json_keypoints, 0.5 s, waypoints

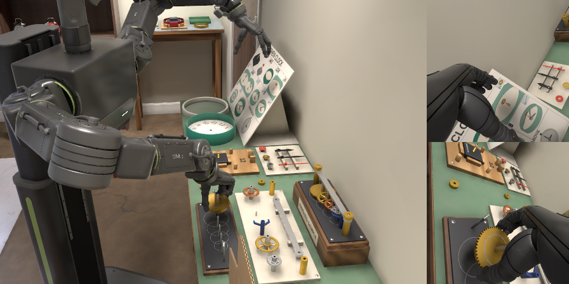R 413 -40 72, 1 -3 -100, 33 94 -3, 54, tips 13 6 105, 20 72 106, 5 73 105, -9 35 47, -18 35 43. L 380 424 313, 0 0 -100, -100 0 0, 81, tips 13 10 103, 18 -89 104, 3 -90 105, -11 -90 102, -24 -88 86. Base. Camera 674 -824 694, -28 83 -48, 95 32 0
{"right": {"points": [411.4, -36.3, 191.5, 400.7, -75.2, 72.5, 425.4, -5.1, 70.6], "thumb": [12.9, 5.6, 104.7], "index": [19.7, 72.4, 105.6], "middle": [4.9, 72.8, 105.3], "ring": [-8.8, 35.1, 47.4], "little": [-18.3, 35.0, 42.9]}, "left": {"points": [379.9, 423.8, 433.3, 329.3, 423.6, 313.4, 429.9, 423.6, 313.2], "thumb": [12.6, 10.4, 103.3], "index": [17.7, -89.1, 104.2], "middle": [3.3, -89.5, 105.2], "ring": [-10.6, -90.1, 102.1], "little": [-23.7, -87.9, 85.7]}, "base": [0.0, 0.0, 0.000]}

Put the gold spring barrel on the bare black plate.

{"right": {"points": [406.8, -28.6, 178.7, 401.4, -68.1, 61.7, 421.2, -12.3, 57.1], "thumb": [13.0, 15.7, 104.5], "index": [19.2, 68.2, 105.6], "middle": [5.0, 67.7, 104.6], "ring": [-9.0, 35.2, 47.2], "little": [-18.0, 35.0, 42.8]}, "left": {"points": [379.7, 424.2, 433.1, 329.3, 424.0, 313.1, 429.9, 424.0, 313.0]}, "base": [0.0, -0.2, 0.000]}
